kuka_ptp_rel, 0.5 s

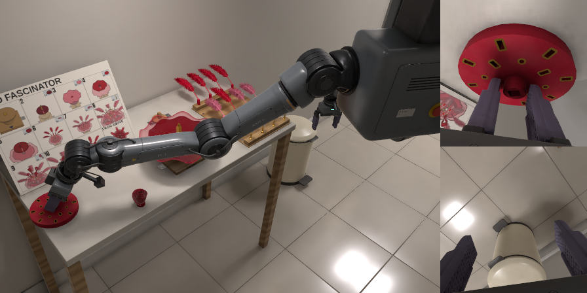R joints 16 -4 -14 74 4 -90 11, 509 -126 647, 0 0 -100, 0 100 0, 94. L joints 4 49 96 47 -3 -67 -17, 48 987 837, 11 49 -86, -97 23 1, 33. Torso joints 364. Base. Camera -804 737 1703, 75 -21 -63, -23 -97 5

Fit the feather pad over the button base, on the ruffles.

L: PTP_REL {A1 0.00, A2 1.10, A3 0.47, A4 -1.92, A5 -0.06, A6 0.52, A7 -0.09}
L: GRIP(24.7)
